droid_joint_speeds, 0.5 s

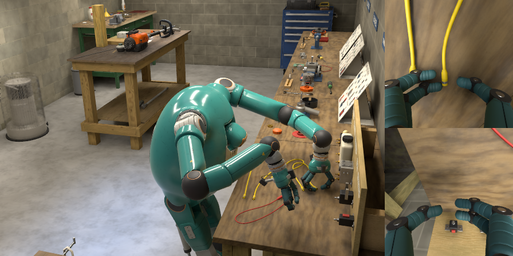R joints 37 78 -17 129 64 -91 -39, 436 -346 106, 42 -10 -90, 2 99 -10, 21, tips 0 -20 129, 12 18 130, -12 18 130. L joints 83 18 -61 68 70 -94 -93, 507 -24 1, -1 0 -100, 91 42 -1, 29, tips 0 22 131, 12 -29 132, -12 -19 131. Torso joints 471. Base. Camera 520 -1679 954, -30 88 -38, 95 31 -3

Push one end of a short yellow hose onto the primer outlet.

[-0.01, 0.01, 0.01, 0.01, 0.00, 0.00, 0.01, 0.83, 0.000, 0.000, 0.000, 0.000, 0.000, 0.000, 0.000, 0.000, 0.000, -0.01, 0.00, 0.00, 0.01, -0.01, 0.01, 0.01, 1.00, 0.000, -0.041, -0.025, 0.000, 0.031, -0.022, 0.000, 0.030, -0.014, 0.000, 0.000, 0.000, 0.000]
